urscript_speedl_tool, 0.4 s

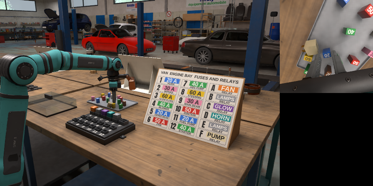R -162 438 1347, 0 100 0, -5 0 100, 28. Base. Camera 483, 0 28 96, 100 1 0

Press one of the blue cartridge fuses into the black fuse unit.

speedl(in_tool([0.000, -0.001, -0.028, 0.00, 0.00, 0.00]), a=5)
rq_move(190)
set_base([0.000, 0.000, 0.000])
